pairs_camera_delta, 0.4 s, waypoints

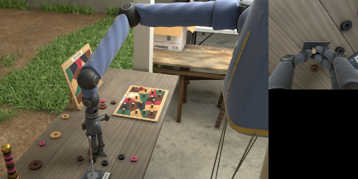R -188 272 1453, -1 87 49, 50 43 -75, 8, tips 0 -15 177, 15 16 178, -15 15 178. Base. Camera 966, 0 -88 -48

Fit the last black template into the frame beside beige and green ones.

position x=+0 y=-15 z=-8 rotation rx=+0.1 ry=-0.5 rz=-0.1 grip=-3 thumb thumb_x=+0 thumb_y=+2 thumb_z=-1 index index_x=+0 index_y=-2 index_z=-1 middle middle_x=+0 middle_y=+1 middle_z=+0 | base forward=+0 left=+0 turn_left=+0.0
